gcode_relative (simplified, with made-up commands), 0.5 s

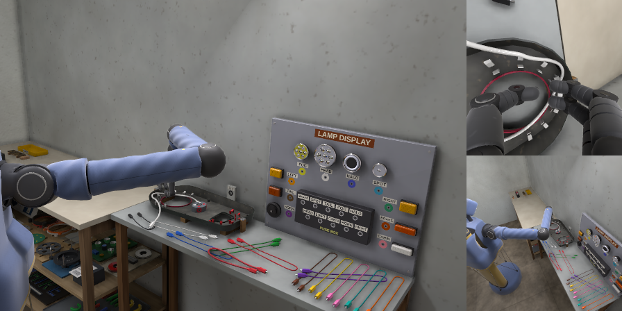R 686 -661 77, 38 19 -91, 84 34 42, 15, tips 0 -20 158, 15 18 160, -15 18 160. Base. Camera -1273 -596 832, 94 -19 -28, -19 -98 4

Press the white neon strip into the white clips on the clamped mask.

G91 G1 X38.2 Y-26.9 Z-20.6 A8.0 B-6.3 C-20.1 S15.2
